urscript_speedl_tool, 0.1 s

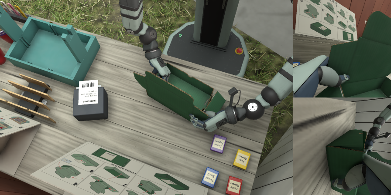R -67 1091 480, -34 75 -57, 83 -5 -55, 13, tips 9 19 105, 19 44 103, 5 44 103, -10 41 53. L 62 1018 324, -78 42 46, 53 7 84, 0, tips 13 -35 104, 20 -44 105, 6 -44 105, -8 -37 47. Base. Camera 1111, -10 93 36, 99 10 0

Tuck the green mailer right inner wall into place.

speedl(in_tool([0.000, 0.000, 0.000, 0.00, 0.00, 0.00]), a=5) # right
rq_move(183) # right
set_thumb([0.010, -0.034, -0.009]) # right
set_index([0.010, 0.069, 0.002]) # right
set_middle([0.010, 0.085, 0.000]) # right
set_ring([0.010, -0.030, 0.009]) # right
speedl(in_tool([0.000, 0.000, 0.000, 0.00, 0.00, 0.00]), a=5) # left
rq_move(255) # left
set_thumb([0.000, 0.000, 0.000]) # left
set_index([0.000, 0.000, 0.000]) # left
set_middle([0.000, 0.000, 0.000]) # left
set_ring([0.000, 0.000, 0.000]) # left
set_base([0.000, 0.000, 0.00])
